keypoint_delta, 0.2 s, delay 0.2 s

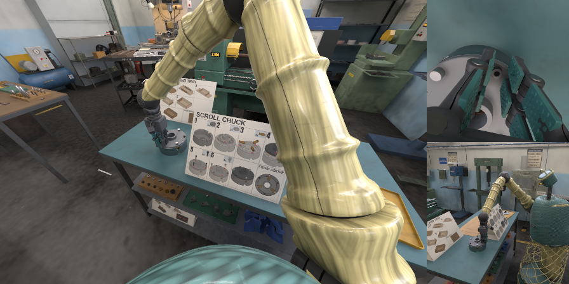R -263 469 557, 0 100 0, -97 0 22, 19. Base. Head -20 40. Camera 556, 0 64 77, 100 0 0

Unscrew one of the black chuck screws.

R500499500478500473523501527
